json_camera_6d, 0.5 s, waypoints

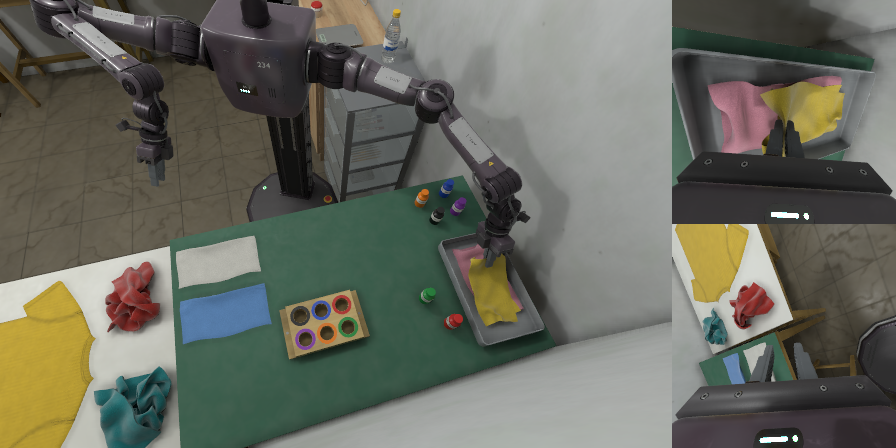R -536 -135 993, -21 81 54, 3 -55 84, 28. L 466 116 1012, 8 80 60, 23 57 -79, 4. Base. Camera 996, 3 -46 -89
{"right": {"position": [-0.536, -0.135, 0.993], "rotation": [-0.978, -0.190, -0.086, 0.033, -0.549, 0.835], "gripper": 0.028}, "left": {"position": [0.466, 0.116, 1.012], "rotation": [0.971, -0.195, 0.137, 0.226, 0.573, -0.788], "gripper": 0.004}, "base": [0.000, 0.000, 0.000]}

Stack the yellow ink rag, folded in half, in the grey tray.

{"right": {"position": [-0.536, -0.134, 0.993], "rotation": [-0.978, -0.189, -0.086, 0.033, -0.549, 0.835], "gripper": 0.028}, "left": {"position": [0.461, 0.111, 1.025], "rotation": [0.972, -0.192, 0.139, 0.231, 0.641, -0.732], "gripper": 0.000}, "base": [0.000, 0.000, 0.000]}
